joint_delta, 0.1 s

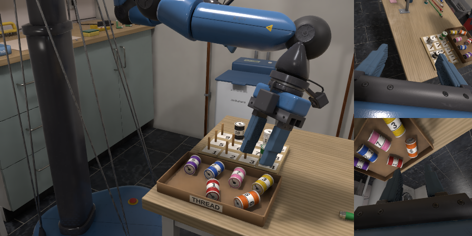R joints 26 34 53 -21 -98 118, 499 -505 920, -33 -24 -91, 59 -81 0, 43. L joints -21 -3 109 30 -56 147, 510 -44 1029, 54 -64 -54, -75 -66 3, 94. Torso joints 800. Base. Camera 398 -1051 1226, -9 91 -40, 100 9 0

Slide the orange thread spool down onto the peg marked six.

R500499508500495498500 L500501505498495503500 T475
